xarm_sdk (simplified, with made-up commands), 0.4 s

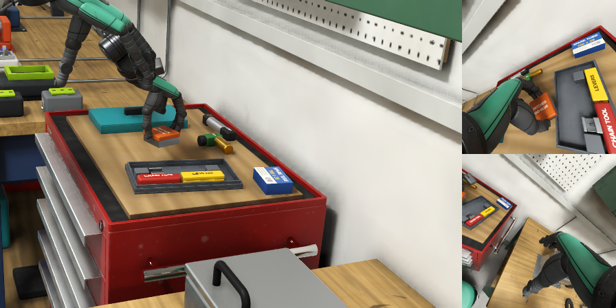R 328 -261 317, 0 0 -100, 100 0 0, 96, tips 15 -12 123, 21 106 124, 4 106 125, -13 107 122, -28 104 102. L 499 143 97, 0 1 -100, -90 -44 0, 53, tips 15 -12 124, 24 -80 125, 6 -81 125, -11 -42 56, -22 -41 51. Base. Camera 223 -1207 570, 29 89 -35, 96 -28 8
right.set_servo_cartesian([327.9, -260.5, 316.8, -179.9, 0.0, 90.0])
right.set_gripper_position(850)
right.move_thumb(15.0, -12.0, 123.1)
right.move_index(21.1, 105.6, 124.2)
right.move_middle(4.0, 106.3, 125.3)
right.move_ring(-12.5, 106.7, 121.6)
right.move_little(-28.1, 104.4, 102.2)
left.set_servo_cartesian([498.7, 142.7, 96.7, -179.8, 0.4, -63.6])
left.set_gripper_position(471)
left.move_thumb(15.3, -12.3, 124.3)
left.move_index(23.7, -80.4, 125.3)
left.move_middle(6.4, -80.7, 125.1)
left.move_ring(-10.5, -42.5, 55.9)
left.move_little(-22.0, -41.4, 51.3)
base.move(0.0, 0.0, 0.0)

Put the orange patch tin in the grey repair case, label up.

right.set_servo_cartesian([327.9, -260.5, 316.8, -180.0, 0.0, 90.0])
right.move_thumb(14.9, -12.0, 123.1)
left.set_servo_cartesian([465.6, 102.6, 84.9, -179.7, 0.0, -86.4])
left.set_gripper_position(339)
left.move_thumb(16.1, -26.9, 122.6)
left.move_index(23.5, -73.0, 124.5)
left.move_middle(6.1, -73.2, 123.4)
left.move_ring(-10.7, -42.7, 55.5)
left.move_little(-21.3, -40.6, 52.1)
base.move(0.0, -0.1, 0.0)
